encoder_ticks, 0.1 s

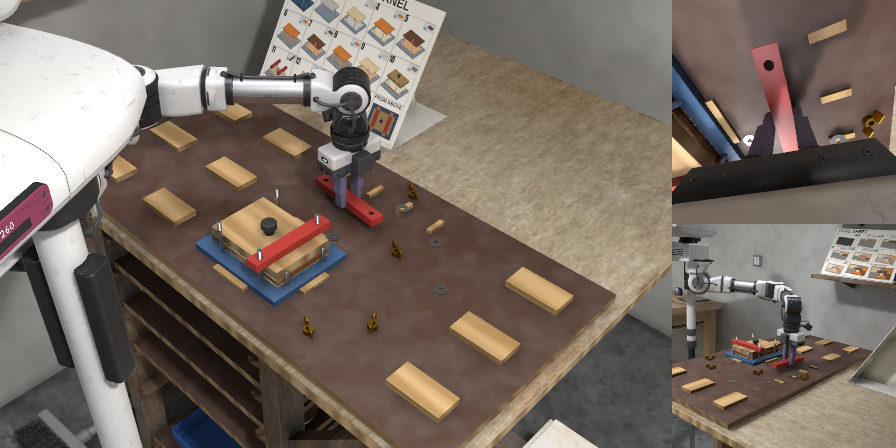R joints -20 88 91 89 -88 -90 -129, 752 -231 921, 0 1 -100, 87 -49 -1, 26. Torso joints 685. Base. Camera -378 -644 1837, 72 28 -63, 36 -93 0
1819,3049,3081,3060,1046,1029,577,26,685,0,0,2048

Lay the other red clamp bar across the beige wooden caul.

1807,3081,3038,3079,1014,986,608,1,688,0,0,2048
